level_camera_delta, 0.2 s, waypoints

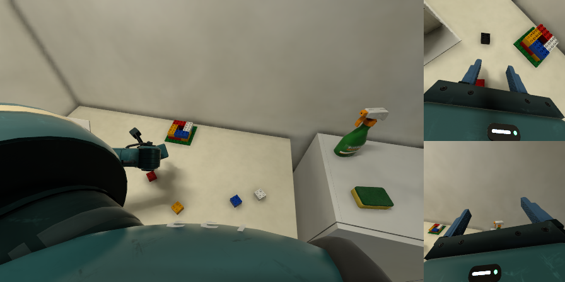R 431 20 150, 10 7 99, 95 -30 -8, 110. L -233 559 439, -28 72 63, 91 0 41, 55. Base. Head 33 48. Camera 1400, 0 74 67, 100 0 0

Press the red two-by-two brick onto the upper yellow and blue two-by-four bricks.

R500500500 L491517464495487498500 E501500
